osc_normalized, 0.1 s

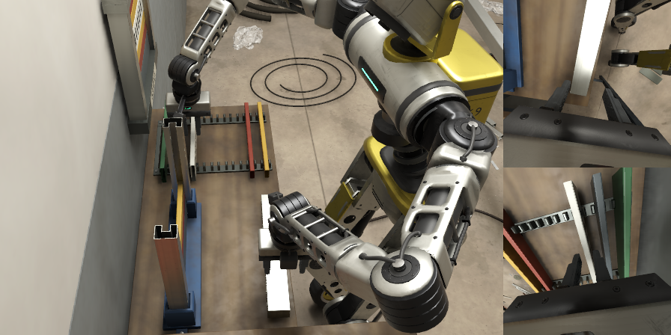R 423 -337 830, -3 -9 -100, 98 -20 -1, 23. L 320 161 856, -3 -12 -99, -97 23 0, 61. Base. Camera 548 744 1790, -18 -67 -72, -97 26 0

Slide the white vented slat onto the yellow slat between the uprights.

[-0.009, -0.056, -0.059, 0.000, 0.000, 0.000, 0.59, 0.000, 0.000, 0.000, 0.000, 0.000, 0.000, -0.11, 0.000, 0.000, 0.000]
